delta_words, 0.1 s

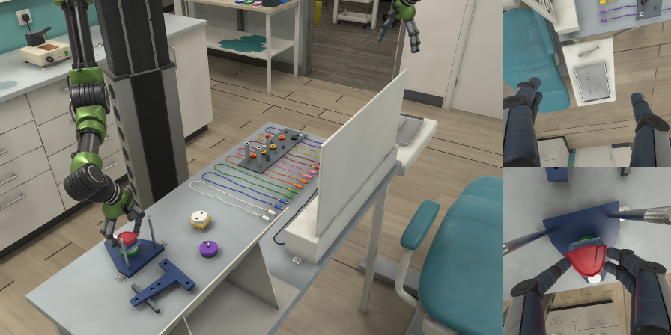R -381 837 931, 0 100 0, -68 0 -73, 48, tips 0 -33 145, 12 35 147, -12 31 147. L 504 514 1553, -1 100 0, -63 -1 77, 126, tips 0 75 145, 12 -74 147, -12 -74 147. Base. Camera 909, -2 55 83, 100 3 0

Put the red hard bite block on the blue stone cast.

R up 6 away 1 open 4t500498500i500503500m500503500 L right 0 B500500500
